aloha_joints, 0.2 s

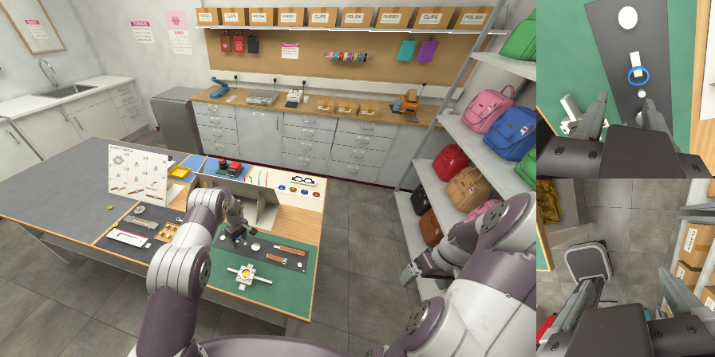R joints 43 17 19 107 0 37 -43, 323 -433 253, 0 0 -100, 0 -100 0, 94. L joints -1 59 18 69 1 35 54, 538 175 66, -1 -1 -100, 81 -59 0, 52. Torso joints 838. Base. Camera 29 5 874, 77 6 -64, 7 -100 0
[-0.022, 1.029, 0.313, 1.205, 0.019, 0.603, 0.946, 0.55, 0.752, 0.291, 0.328, 1.876, 0.001, 0.647, -0.753, 1.00, 0.838, 0.000, 0.000, 0.000]

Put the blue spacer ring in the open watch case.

[-0.002, 1.129, 0.256, 1.082, 0.012, 0.675, 0.931, 0.55, 0.753, 0.291, 0.327, 1.875, 0.001, 0.648, -0.753, 1.00, 0.838, 0.000, 0.000, 0.000]
